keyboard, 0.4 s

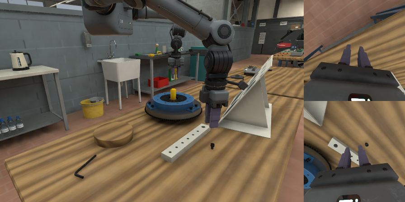R 202 279 560, 0 100 1, 15 1 -99, 25. L 152 241 1168, 0 100 0, 99 0 16, 25. Base. Camera 1218, -1 33 94, 100 2 0

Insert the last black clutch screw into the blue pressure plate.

R> f38 s41 q11
